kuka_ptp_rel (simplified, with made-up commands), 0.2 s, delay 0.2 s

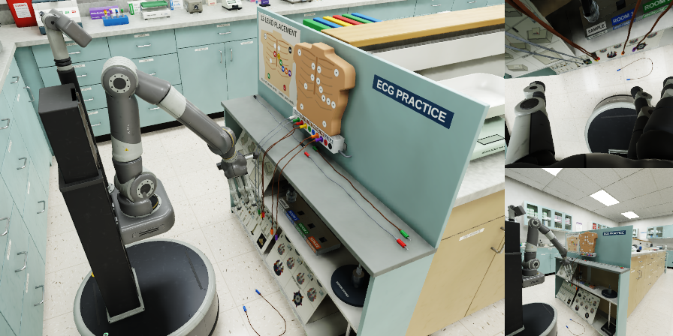R joints -21 -2 -32 140 29 30 61, 477 1 669, 37 22 -90, -28 -90 -33, 152, tips 0 -93 176, 30 124 157, 0 90 178, -30 124 156. Torso joints 414. Base. Camera 4 -1159 1580, 33 76 -56, 91 -42 -2

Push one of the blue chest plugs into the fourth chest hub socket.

PTP_REL {A1 -0.22, A2 0.06, A3 -0.23, A4 0.01, A5 0.11, A6 -0.04, A7 -0.10}
SET_torso({t1 -7.4})
